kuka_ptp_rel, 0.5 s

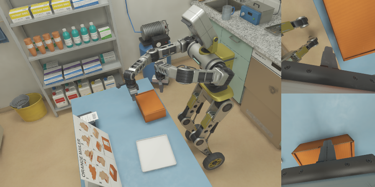R joints 88 1 -80 44 82 -95 -137, 571 -25 112, 0 0 -100, 0 -100 0, 0. L joints 115 8 -112 102 -68 68 140, 364 -22 113, -1 -1 -100, 82 -57 0, 0. Torso joints 398. Base. Camera 758 1111 1165, -16 -73 -66, -95 30 -11

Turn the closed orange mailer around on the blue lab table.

R: PTP_REL {A1 -2.44, A2 0.39, A3 -0.48, A4 0.99, A5 -1.22, A6 1.97, A7 0.52}
R: GRIP(4.7)
L: PTP_REL {A1 -2.24, A2 -0.59, A3 -2.01, A4 -0.35, A5 -2.37, A6 -2.13, A7 0.33}
L: GRIP(0.3)
